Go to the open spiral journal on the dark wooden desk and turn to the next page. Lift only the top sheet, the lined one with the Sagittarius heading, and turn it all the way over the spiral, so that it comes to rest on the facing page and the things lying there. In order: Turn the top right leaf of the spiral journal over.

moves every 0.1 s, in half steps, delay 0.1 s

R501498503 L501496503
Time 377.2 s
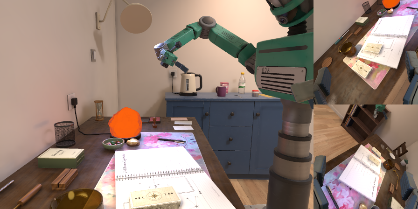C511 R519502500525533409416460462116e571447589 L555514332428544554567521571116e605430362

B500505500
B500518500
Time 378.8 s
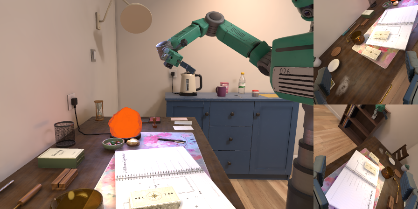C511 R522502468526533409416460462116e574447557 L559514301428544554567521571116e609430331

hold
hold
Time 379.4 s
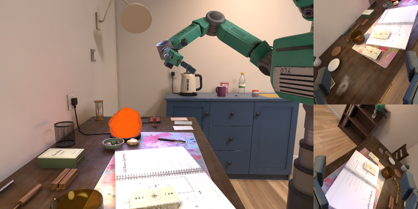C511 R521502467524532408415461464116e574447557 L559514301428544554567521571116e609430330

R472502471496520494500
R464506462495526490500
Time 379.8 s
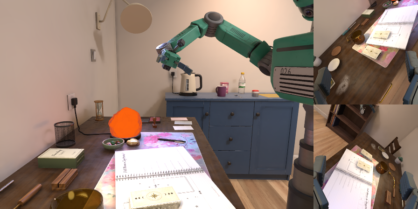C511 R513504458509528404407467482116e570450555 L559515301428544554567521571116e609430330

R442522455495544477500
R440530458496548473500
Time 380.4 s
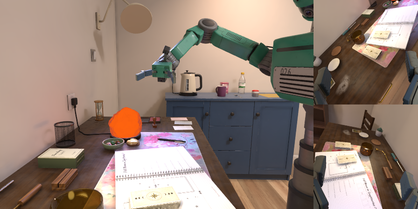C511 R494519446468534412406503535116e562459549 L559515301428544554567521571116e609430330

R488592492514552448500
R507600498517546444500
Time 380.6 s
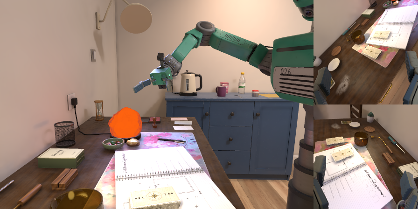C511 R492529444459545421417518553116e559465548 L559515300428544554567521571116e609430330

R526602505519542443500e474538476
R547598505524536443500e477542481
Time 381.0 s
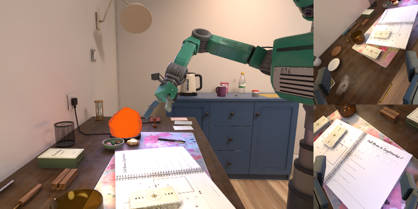C511 R501551445466574442448537577116e554472544 L559515301428544554567521571116e609430330

R579568510523520451500e483534482
R581554511522514455500e486532485
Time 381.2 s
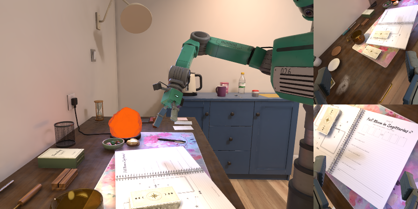C511 R509559446477584451462539584116e552476543 L559515300428544554567521571116e609430330

R575540509520510460500e487532487
R564528509517508468500e489528488
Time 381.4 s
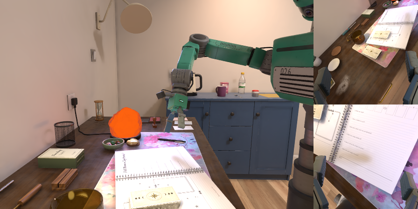C511 R518564447489590458471537588116e551479542 L559515300428544554567521571116e609430330

R552518509513504475500e492522491
R535510508508502484500e494516492
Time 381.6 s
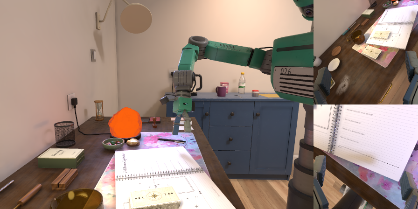C511 R523566448497593463477535591116e551481541 L559515300428544554567521571116e609430330

R520504505505502491500e496512494
Re497510497
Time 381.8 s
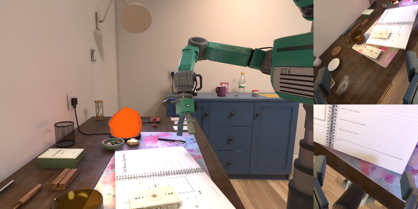C511 R526567448500594465479534592116e550482541 L559514300428544554567521571116e609430330

hold
R501498503
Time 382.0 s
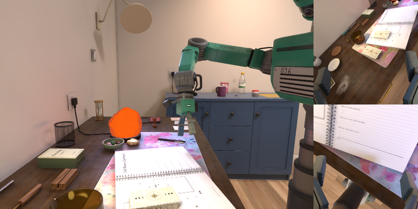C511 R526567448500594465479534592116e550482541 L559515300428544554567521571116e609430330

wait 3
R503496503
R502494505
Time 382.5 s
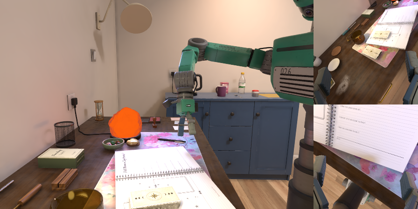C511 R526567448500594465479534592116e550482541 L559515300428544554567521571116e609430330

hold
hold
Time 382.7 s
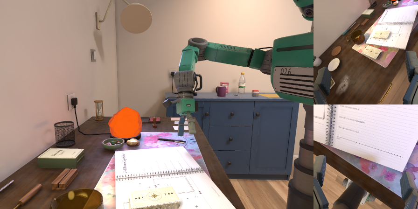C511 R526567448500594465479534592116e550482541 L559515301428544554567521571116e609430330

R506498502501498498460
R525502502501498490460
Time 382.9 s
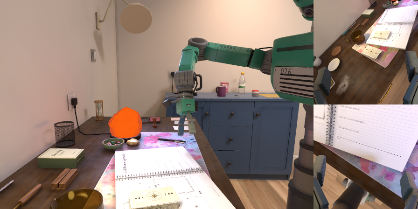C511 R526567448501594465479534592116e550482541 L559515300428544554567521571116e609430330

R542508502504500482460
R537520504506500477500
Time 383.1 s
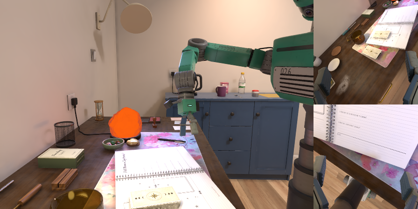C511 R530568448507594467481534592116e550483541 L559515301428544554567521571116e609430330

R522530503505498474500
R509538503505500474460
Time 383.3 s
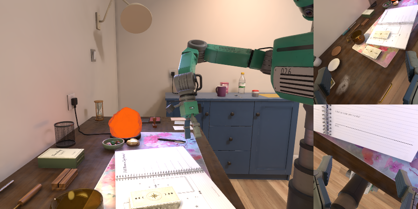C511 R533571449517594469484534593078e549487540 L559515300428544554567521571116e609430330

R501538503504500476464
R497536501504500482500
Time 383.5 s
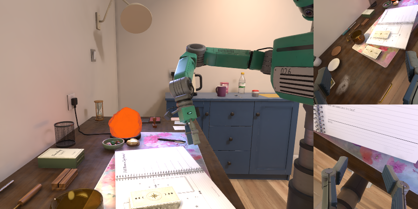C511 R533576449525592470487534593050e548492538 L559515300428544554567521571116e609430330

R496530501503500486500
R494520500
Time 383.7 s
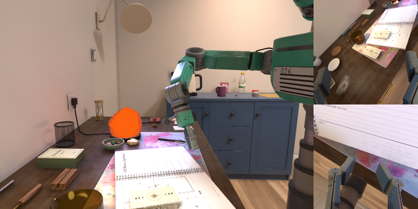C511 R532580449531591471489533594042e547496535 L559515300428544554567521571116e609430331

R494512500
R497504501
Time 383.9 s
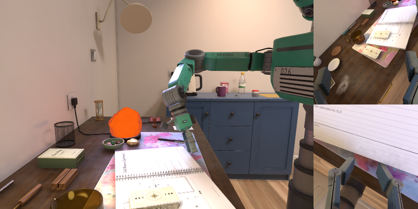C511 R531581448531591471489533594042e547497535 L559515300428544554567521571116e609430330

hold
hold
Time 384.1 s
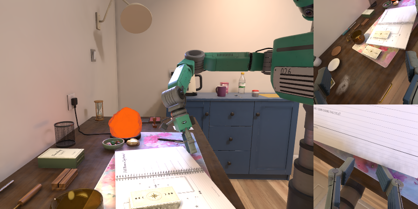C511 R531582448531591471489533594042e547498534 L559515300428544554567521571116e609430330

R497494501
R494490500502500501500
R495486502502500505500
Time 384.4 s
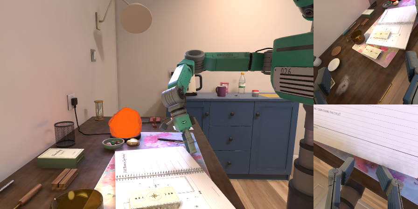C511 R531581448531591472489533594042e547497534 L559515301428544554567521571116e609430330

R495484502501500509500
R499480502502500513500
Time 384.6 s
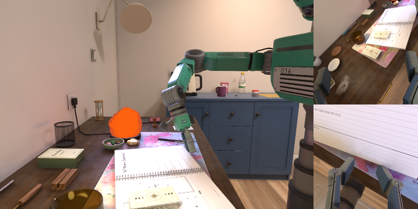C511 R531580448529592473489532594042e547495534 L559515300428544554567521571116e609430330

R500478500500498517500
R500476500499498523500
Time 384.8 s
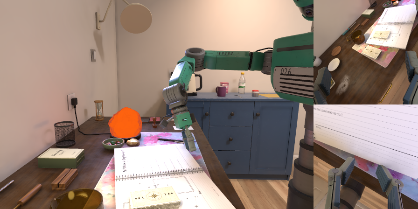C511 R531578448525593473487530594042e547492535 L559515301428544554567521571116e609430330

R501474498500500525500
R501472496499500527500
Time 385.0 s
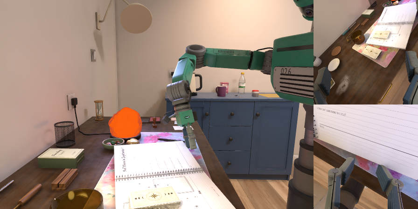C511 R531576448517595473484530594042e548487535 L559515301428544554567521571116e609430330

R501472496499500529500
R502470494497500528500
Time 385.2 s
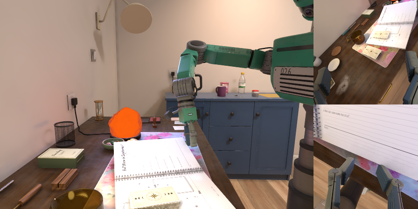C511 R531573447507596473481528594042e549482535 L559515301428544554567521571116e609430330

R503470492495500528500
R503470491496500530500
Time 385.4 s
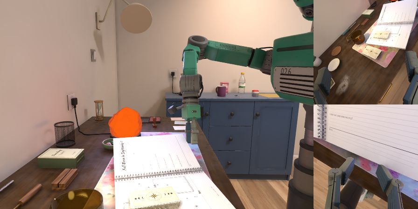C511 R531571447496596472478527594042e550476535 L559515300428544554567521571116e609430330

R506468489498500531500
R507468486496500530500
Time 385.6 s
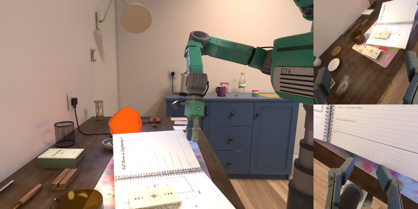C511 R531567445485594470475525594042e551471533 L559514301428544554567521571116e609430330

R507470486494498530500
R506470483496500530500
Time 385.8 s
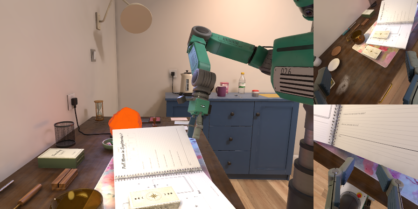C511 R532564443474591469472524593042e552468531 L559515300428544554567521571116e609430330

R507472479498502531500
R507474473496500530500
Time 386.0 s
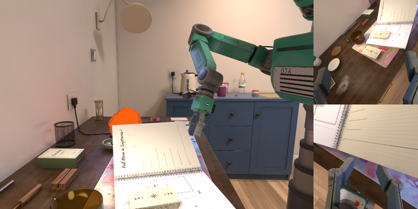C511 R532561441463587468470522593042e552467529 L559515301428544554567521571116e609430330

R505478468494500530500
R500478464494502530500
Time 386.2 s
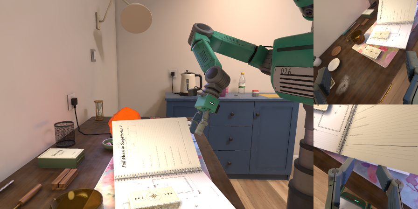C511 R533558438453582466468520593042e551468526 L559515300428544554567521571116e609430330

R498482461497502527500
R500488475499500516500
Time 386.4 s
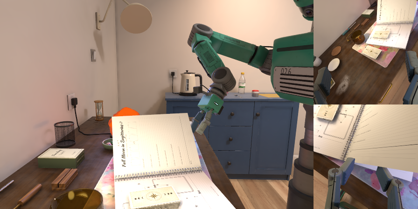C511 R533557434445576465466518592042e550469521 L559515301428544554567521571116e609430331

hold
hold
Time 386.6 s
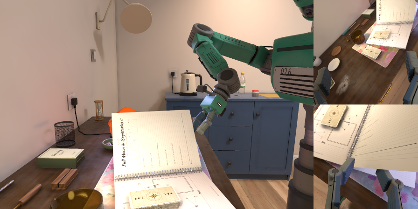C511 R533556431441573465465516592042e550469519 L559515300428544554567521571116e609430331

R501498504
hold
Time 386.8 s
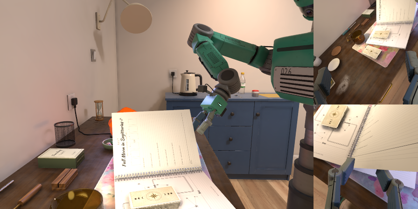C511 R532556431441573465465516592042e550469519 L559515300428544554567521571116e609430331

hold
R500490481504496512500
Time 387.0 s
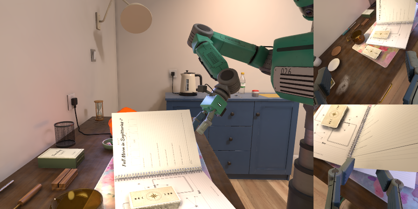C511 R532556431441573465465516592042e550469519 L559515300428544554567521571116e609430331

R501484460509490522500
R503482442515486524500
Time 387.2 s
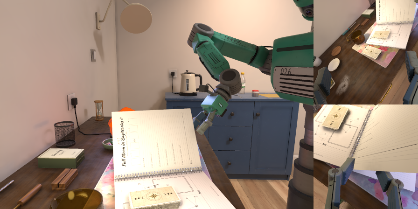C511 R532554427437569465461510591042e550468513 L559514301428544554567521571116e609430331

R506482434518484521500
R509486423521480518500
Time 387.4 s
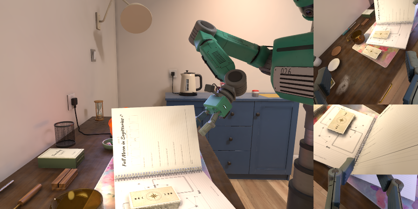C511 R532553419433566466455500589042e551466504 L559515300428544554567521571116e609430331

R511494417521478513500
R511502417521478512500
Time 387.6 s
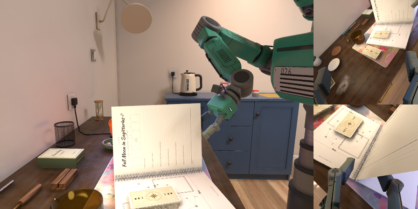C511 R533552410433566466448490585042e554465494 L559515300428544554567521571116e609430331

R510510421523476512500e529504410
R511518432523474512500e529506421
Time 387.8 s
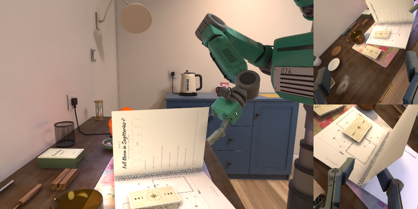C511 R534554401432566466442480579042e557465484 L559515300428544554567521571116e609430331

R509522442521474513500e512528445
R509530450519472513500e495554465
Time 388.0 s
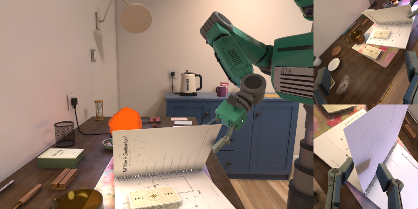C511 R535557394433565466435470570042e559468477 L559515300428544554567521571116e609430331

R509538455519472513500e488572473
R512544460519474513500e489576477
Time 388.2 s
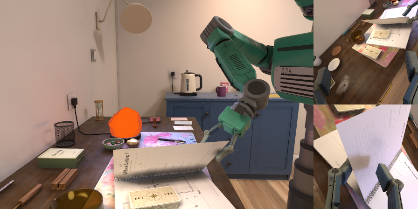C511 R536561388433565464430462561042e557475475 L559515300428544554567521571116e609430331

R514544467518476510500e492574480
R514542473514478509500e494568485
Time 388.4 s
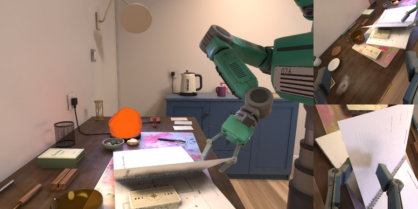C511 R537566384434565462427455551042e557483473 L559515300428544554567521571116e609430331

R513540481509480510500e495564490
R514532490506484506500e494550498
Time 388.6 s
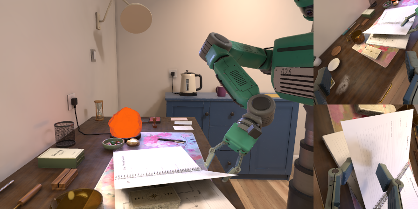C511 R538571381435565460425451543042e556489472 L559515300428544554567521571116e609430331

R516522497503490503500e496540501
R518510504501494503500e497524501
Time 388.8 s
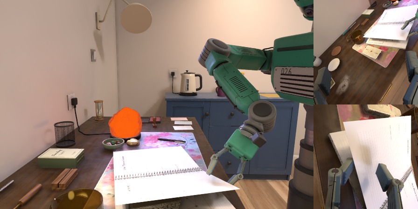C511 R540574381436564459424449539042e555493472 L559515300428544554567521571116e609430331

R520500509e496518505
R521486512e494516511
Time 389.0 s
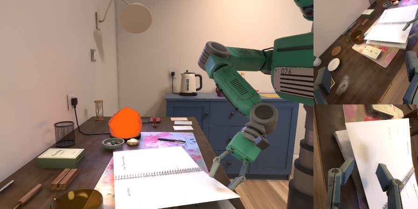C511 R542574381436564458423448538042e555495473 L559515300428544554567521571116e609430331

R525480515e494508511 Le496506492
R521464518
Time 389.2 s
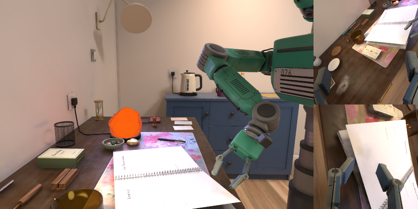C511 R544573383436564458423448538042e554496475 L559515300428544554567521571116e610430332

R513450517
R508470513
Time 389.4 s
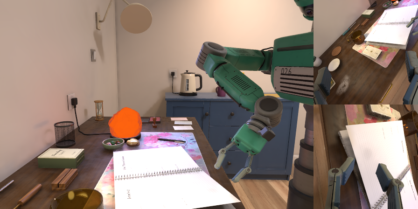C511 R546568384436564458423449538042e553492477 L559515301428544554567521571116e609430331

hold
R502496501
